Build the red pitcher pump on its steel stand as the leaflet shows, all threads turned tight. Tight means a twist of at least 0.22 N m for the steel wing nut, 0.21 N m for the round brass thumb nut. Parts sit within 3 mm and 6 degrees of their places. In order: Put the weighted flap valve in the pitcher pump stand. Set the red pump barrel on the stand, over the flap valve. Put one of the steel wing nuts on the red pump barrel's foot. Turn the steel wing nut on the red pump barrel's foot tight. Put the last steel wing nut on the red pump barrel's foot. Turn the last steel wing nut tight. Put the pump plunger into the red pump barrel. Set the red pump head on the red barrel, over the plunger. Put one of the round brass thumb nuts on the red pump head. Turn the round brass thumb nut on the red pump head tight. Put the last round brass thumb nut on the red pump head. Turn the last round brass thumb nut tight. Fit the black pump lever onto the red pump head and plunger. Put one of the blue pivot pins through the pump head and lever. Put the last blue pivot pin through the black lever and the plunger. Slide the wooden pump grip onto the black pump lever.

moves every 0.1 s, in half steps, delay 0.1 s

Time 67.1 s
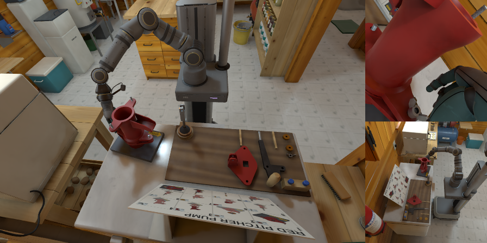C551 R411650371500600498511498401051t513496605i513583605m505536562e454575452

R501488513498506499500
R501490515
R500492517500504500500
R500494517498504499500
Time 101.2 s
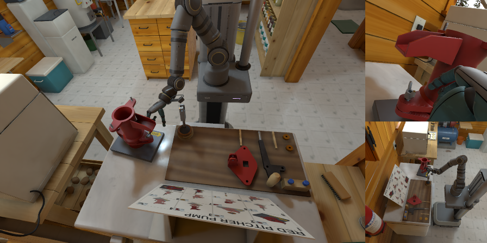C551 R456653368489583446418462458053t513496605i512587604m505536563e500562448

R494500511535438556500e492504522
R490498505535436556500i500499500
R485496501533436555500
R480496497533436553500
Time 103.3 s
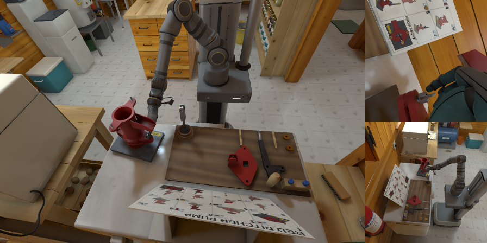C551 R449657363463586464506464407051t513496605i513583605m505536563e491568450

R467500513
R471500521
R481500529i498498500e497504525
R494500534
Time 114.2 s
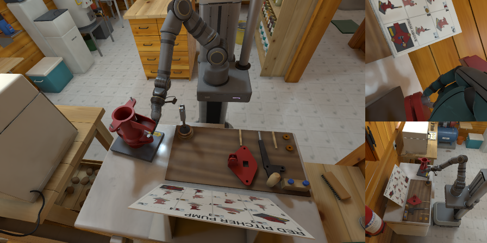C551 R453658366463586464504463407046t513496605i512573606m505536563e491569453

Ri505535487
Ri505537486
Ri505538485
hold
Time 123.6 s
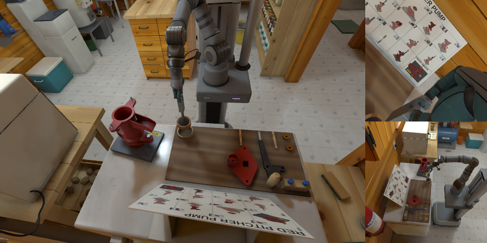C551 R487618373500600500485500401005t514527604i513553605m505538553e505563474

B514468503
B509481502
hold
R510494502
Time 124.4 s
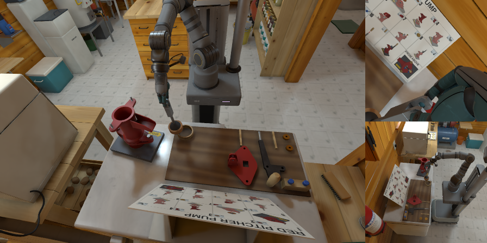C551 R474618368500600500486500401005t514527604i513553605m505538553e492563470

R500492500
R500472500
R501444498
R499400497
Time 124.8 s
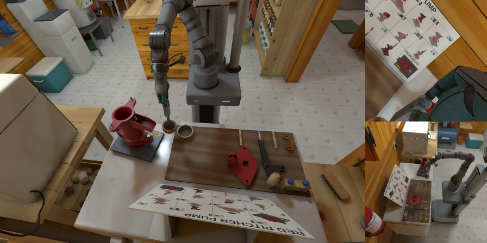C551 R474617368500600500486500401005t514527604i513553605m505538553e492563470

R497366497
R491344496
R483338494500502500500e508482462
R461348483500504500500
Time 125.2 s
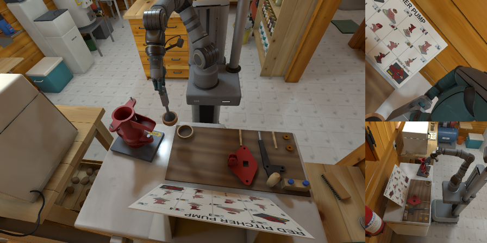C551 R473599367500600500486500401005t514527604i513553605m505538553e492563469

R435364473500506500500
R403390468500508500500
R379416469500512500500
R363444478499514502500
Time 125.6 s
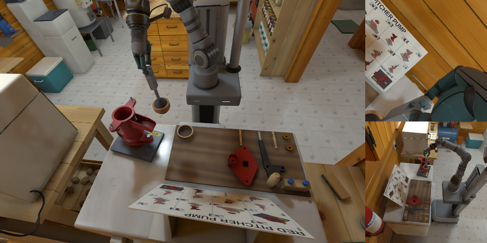C551 R464576364501600500483500401005t514527604i513553605m505538553e492559457

R357470487499516502500
R361496499501518503500
R378516507501518503500
R412528512501516503500
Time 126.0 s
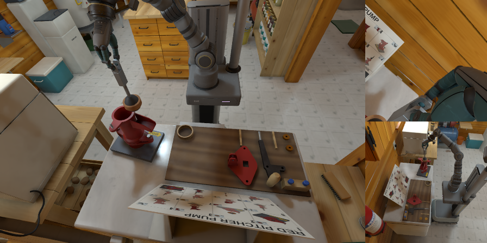C551 R441570361501600500475500403005t514527604i513553605m505538553e483563442

R447530510
R476522506
hold
hold
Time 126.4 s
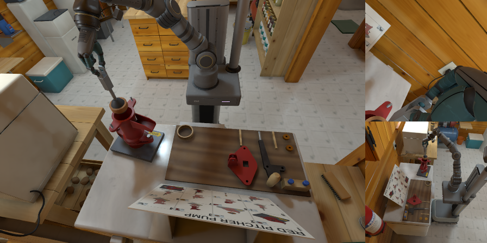C551 R429575363500600501469500405005t514527604i513553605m505538553e479566441

hold
hold
hold
hold
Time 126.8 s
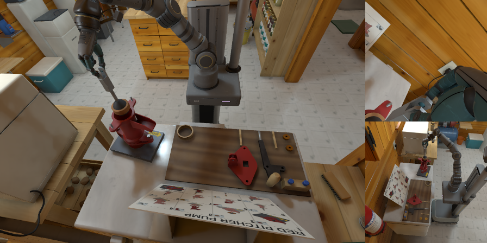C551 R429576363500600500469500405005t514527604i513553605m505538553e479566441

hold
R504494501
Rt503537478i508462475m500500499
hold
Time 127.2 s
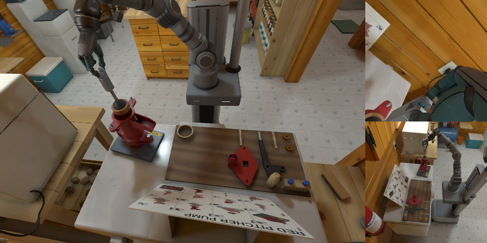C551 R429575363500600500469500405005t514527604i513553605m505538553e479566441

hold
hold
R502502501496502500500
R501510503491502501500e504496536
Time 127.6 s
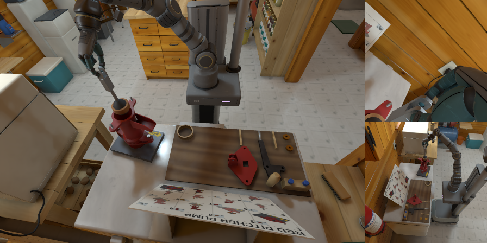C551 R429575363500600500469500405005t513527604i513553605m505538552e480566441

R503518503491502501500e504496540
R503522503
R502524501
R503528499
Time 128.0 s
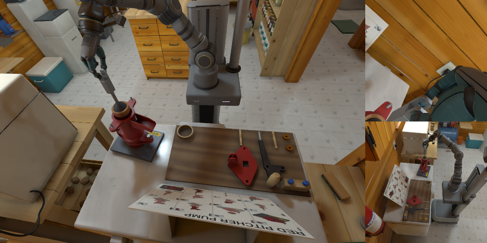C551 R429578363499600496468496405005t513528604i513553605m505538552e480565447

R502538501
R502550501
R502558501
R500566500
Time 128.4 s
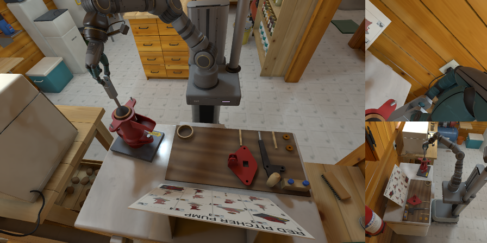C551 R430585363499600496468495405005t513528604i513553605m505538552e481565450

R500570500
R500570500
R500570500
R500568500
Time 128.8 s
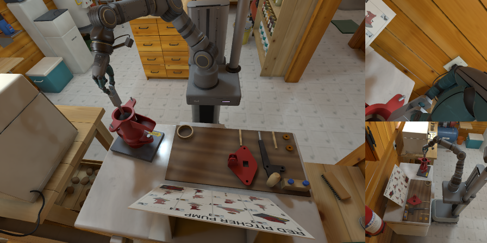C551 R430595363499600495468495405005t513528604i513553605m505538552e481565453

R500560500
R500548500
R500538500
R501534498
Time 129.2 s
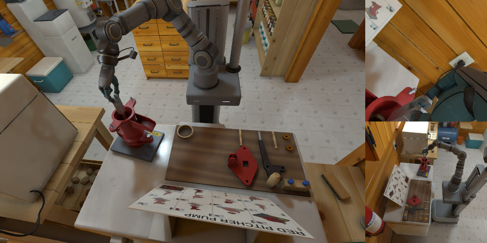C551 R430605364499600495468495405005t513527604i513553605m505538552e480566455

R501532498
R501528498
R501520498
hold
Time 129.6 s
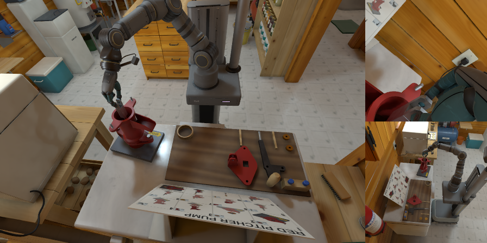C551 R430610363499600495468495405005t513528604i513553605m505538552e480566456

R500506500
R500498500
hold
hold
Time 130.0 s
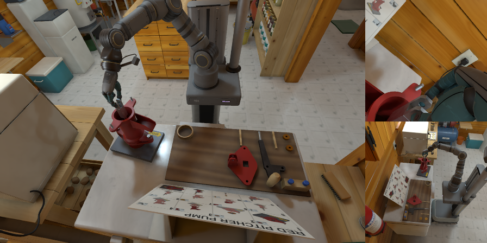C551 R430610363499600495468495405005t513528603i513553605m505538552e480566456

hold
R500502500t503529486i506469484
Rt501511497i502488497
Rt500499500i500501500
Rt500499500i500502500
R499502497t500499500i500502500
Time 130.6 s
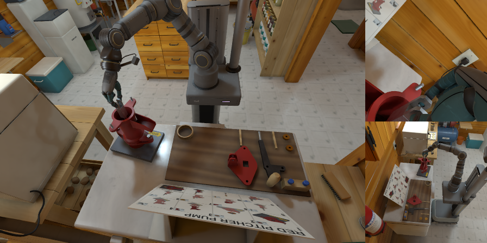C551 R430610364499600496468496405008t513526604i513555605m505538552e480566456

Rt500498500i500501500
Rt500493500i500505500m500500502
Rt500486500i500512500m500500505
Rt500487500i500513500m500498506
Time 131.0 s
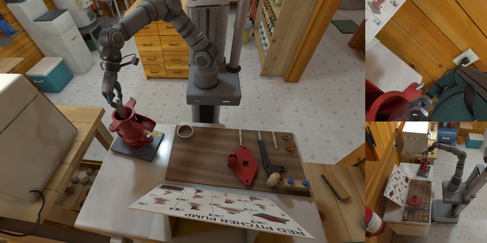C551 R430610364499600496468496405014t513521604i513559605m505537553e480566456

Rt500493500i500506500m500499506
Rt500499500i499500500m500500505
hold
R501496498i500498500m500500502
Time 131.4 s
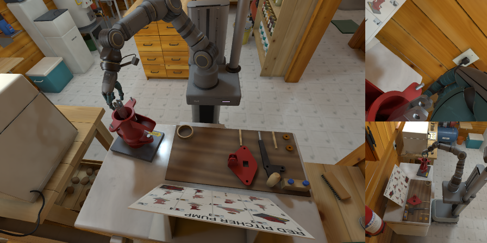C551 R430610364499600496468496405027t513512604i513567605m505536561e480566456

R501480498e497504503
R503462499m500500501e501500498
R511452493503500499500
R523456485506498496500
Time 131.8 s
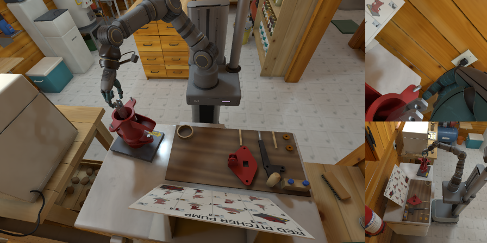C551 R430607364499600496468496405025t513513604i513566605m505536562e480566456

R551484468514496492500
R579514451521494489500
R608540434531492486500
R631554425537490486500
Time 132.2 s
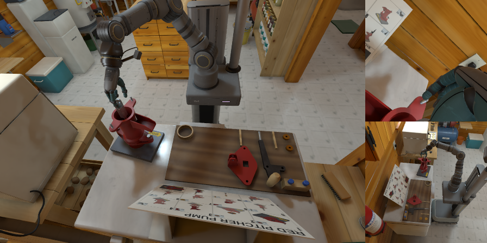C551 R439605358504600504470505405026t513513604i513566605m505537562e481565451

R646562425540490491500e509500414
R653564428541490498500
R659564436540492507500
R661564441537490514500
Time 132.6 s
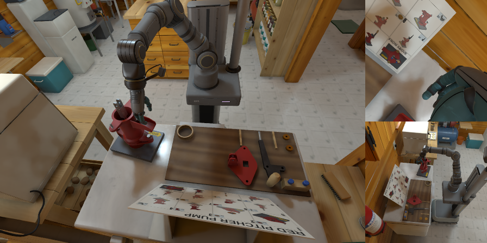C551 R463615347508596527476528407026t513513604i513566605m505537562e483564437

R665566449534490523500
R667566454529490530500e547516402
R669568459524488539500e556520403
R672568462515486544500e566526403
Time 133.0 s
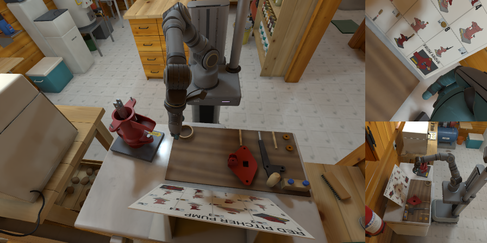C551 R489626339493589546476543413026t513513604i513566605m505537562e489565421

R673570467507484550500e583530405
R673570471497482552500e596536410
R674570476484480554500e607540421
R670572479474478552500
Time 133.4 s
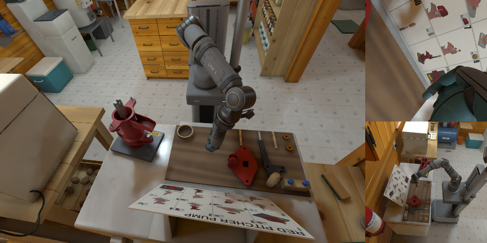C551 R517637334465580548471539413026t513513604i513566605m505537562e502570405

R655580481467476547500
R632588486468478539500
R595586491475482527500
R562572495483488517500
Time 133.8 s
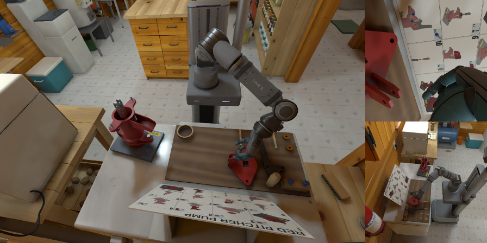C551 R541651330439574529475517405025t513513604i513566605m505537562e520579394

R530546499
hold
R503506499
hold
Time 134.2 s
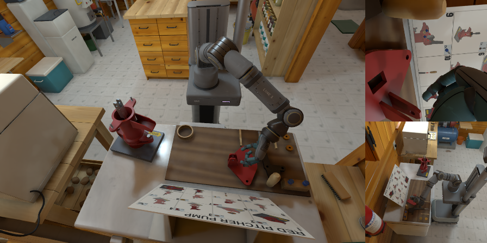C551 R546658329434572523477510403025t513513604i513566605m505537562e528585391

R500500500500500500500
hold
hold
R489512500
R483526500
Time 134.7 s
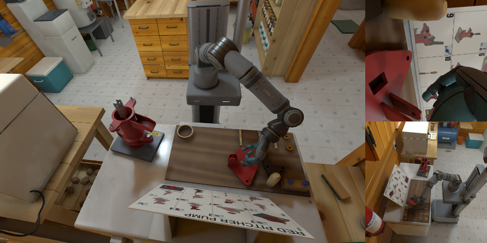C551 R547658329434572523478510403025t513513604i513566605m505537562e528585391

R476540502e487514489
R476544502
R478544502
R480542501
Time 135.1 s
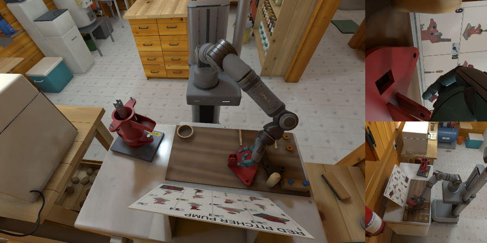C551 R544664329434572523477510403025t513513604i513566605m505537562e527587389

R484534503
R487526501
R491516501
hold
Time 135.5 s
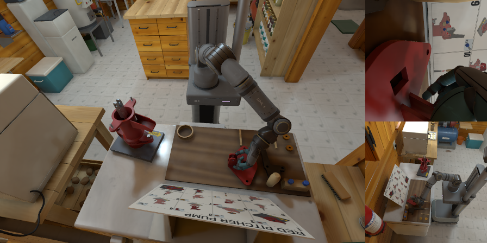C551 R541670330434572523477510403025t513513604i513566605m505537562e526589388

hold
R497500501
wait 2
Rt500505500i500495500
hold
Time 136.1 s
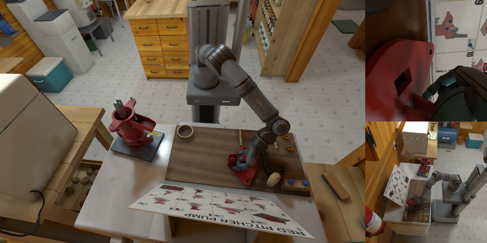C551 R541671330434572523478510403025t513513604i513566605m505537562e526589388

hold
Rt500504500i500496500
Ri500496500
Rt500503500i500496500
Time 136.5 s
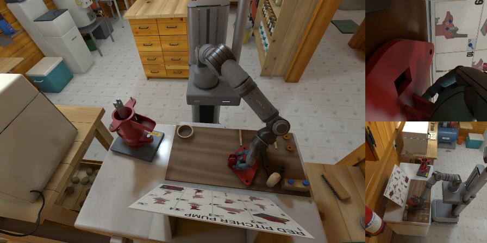C551 R541671330434572523478510403017t513518604i513560605m505537562e526589388

Rt500503500i500496500
Rt500503500i500496500
Rt500503500i500496500
Rt500507499i500493498
Rt502523492i503477491m500500498
Rt504537482i506465480m500500497
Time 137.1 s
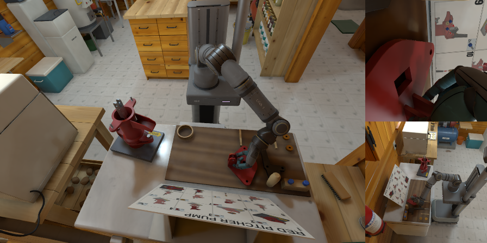C551 R541671330434572523478510403012t513522604i513555605m505537562e526589388

R497498501498500493500t503532485i506470484
R496496500496500482500t502525490i504476489m500500497
R494496500497500469500t501517494i503483494
R494496500496500460500t501520493i502481492m500500497
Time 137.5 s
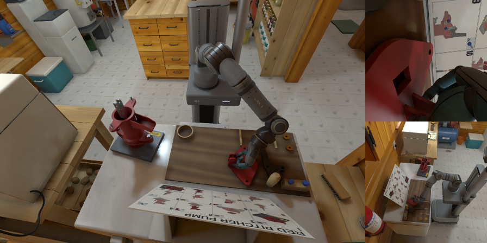C551 R540671330438575522478510403010t514523604i515555605m505537558e525588388

R493494502496500460500t502524491i502477490
R495488502494500464500t503529488i504473487m500500498e447470521
R494476500495500473500t503531486i506472486m500500498
R496462500t503535483i506469483m500500498
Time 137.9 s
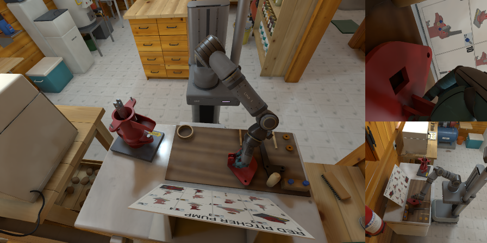C551 R540671330455587520481512403010t514522604i513554605m505537555e517582391

R484446503t502538480i507466480m500500498
R466432511500502496500t502539478i507464478m500500498
R435422518
R404410528
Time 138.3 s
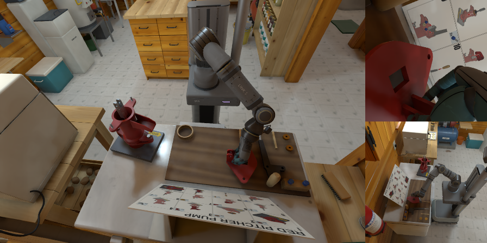C551 R537663330460589519481512403010t515523604i513553604m505538553e512577395

R384402535498502499500e454424598
R372396539
R369394542500504500500
R367394542500504500500
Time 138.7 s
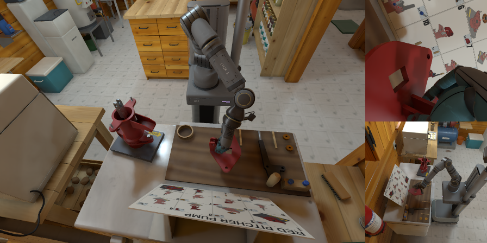C551 R518648336460590519480512403010t515523604i513553605m505538553e505565410

R367394542
R367394540498504499500
R367394540
R370394539
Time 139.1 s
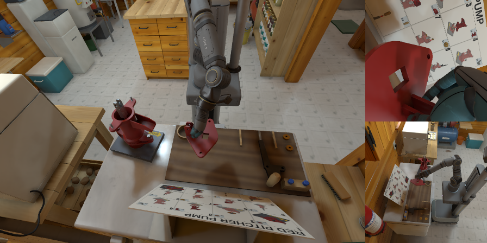C551 R496631343460590520478512403010t515523604i513553605m505538553e509555430

R368392538500502500500
R368392538498502499500
R368392538498504499500
R367394540
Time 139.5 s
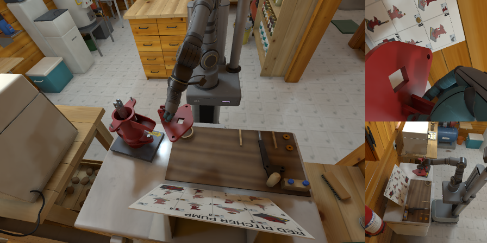C551 R474614350460590520476511403010t515523604i513553605m505538553e520553439

R369394540t501539478
R367396542500502500500
R367406542499502502500
R362424542
